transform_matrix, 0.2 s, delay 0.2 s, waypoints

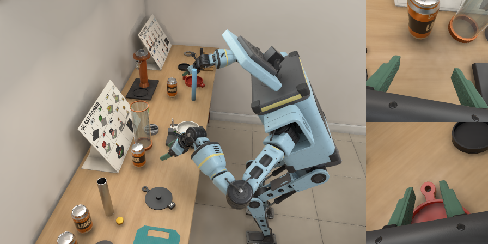R 616 -576 52, 61 -37 -70, -54 -84 -2, 40. L 588 266 114, 67 -15 -73, -21 -98 0, 83. Base. Camera 352 1287 1146, 12 -77 -63, -99 -15 0
right matrix: 0.588 -0.536 0.606 0.616 -0.386 -0.844 -0.372 -0.576 0.711 -0.015 -0.703 0.052; gripper: 0.040
left matrix: 0.711 -0.211 0.670 0.588 -0.152 -0.977 -0.147 0.266 0.686 0.002 -0.727 0.114; gripper: 0.083
base: 0.000 0.000 0.000

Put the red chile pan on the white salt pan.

right matrix: 0.597 -0.518 0.612 0.626 -0.374 -0.855 -0.359 -0.583 0.709 -0.015 -0.705 0.033
left matrix: 0.713 -0.219 0.666 0.582 -0.157 -0.976 -0.153 0.362 0.683 0.005 -0.730 0.093; gripper: 0.089
base: 0.000 -0.001 0.001
